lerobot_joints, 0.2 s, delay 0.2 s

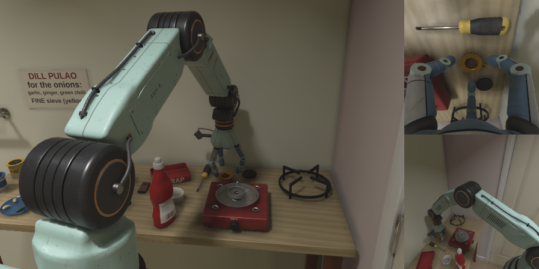R joints 5 53 74 1 46 24, 591 -52 42, -1 0 -100, 87 -49 -1, 67, tips 0 -42 147, 36 21 146, -36 20 146. Torso joints 286. Base. Camera -361 -308 598, 87 30 -40, 31 -95 -5
{"j1.pos": 4.9, "j2.pos": 52.8, "j3.pos": 74.1, "j4.pos": 1.0, "j5.pos": 46.2, "j6.pos": 23.7, "grip.pos": 47, "thumb_x.pos": 0.0, "thumb_y.pos": -42.0, "thumb_z.pos": 146.7, "index_x.pos": 36.3, "index_y.pos": 20.7, "index_z.pos": 146.3, "middle_x.pos": -35.7, "middle_y.pos": 20.4, "middle_z.pos": 146.3, "t1.pos": 285.6, "forward.pos": 0.0, "left.pos": 0.0, "turn_left.pos": 0.0}

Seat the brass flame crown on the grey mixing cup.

{"j1.pos": 4.9, "j2.pos": 53.4, "j3.pos": 74.0, "j4.pos": 1.0, "j5.pos": 45.8, "j6.pos": 23.6, "grip.pos": 48, "thumb_x.pos": 0.0, "thumb_y.pos": -41.9, "thumb_z.pos": 146.7, "index_x.pos": 36.3, "index_y.pos": 20.6, "index_z.pos": 146.4, "middle_x.pos": -35.7, "middle_y.pos": 20.4, "middle_z.pos": 146.4, "t1.pos": 285.6, "forward.pos": 0.0, "left.pos": 0.0, "turn_left.pos": 0.0}
